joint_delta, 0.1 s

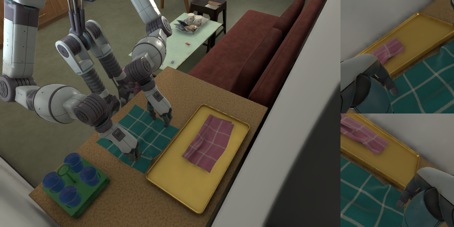R joints 5 33 12 113 29 -72 12, 538 -471 39, -5 1 -100, 99 -15 -5, 26, tips 21 26 153, 22 90 155, 9 54 92. L joints 51 0 -69 92 2 -87 62, 566 -270 38, -4 0 -100, -99 15 4, 25, tips 21 -26 153, 22 -90 155, 9 -54 92. Torso joints 525. Base. Camera 898 -771 811, -31 56 -77, 89 46 -2

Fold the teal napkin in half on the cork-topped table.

R476498510519501500503501t500500500i500500500m500500500 L492505490520495486509501t500500500i500500500m500500501
